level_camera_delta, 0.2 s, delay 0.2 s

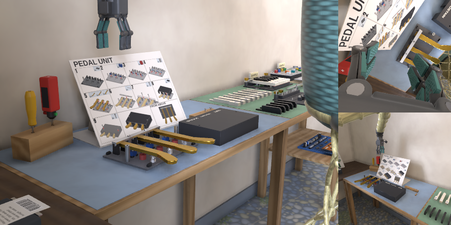R -174 112 1267, -1 100 0, 90 1 -44, 72. Camera 432, 0 26 97, 100 0 0

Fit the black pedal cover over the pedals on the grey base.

R600501528500500499503
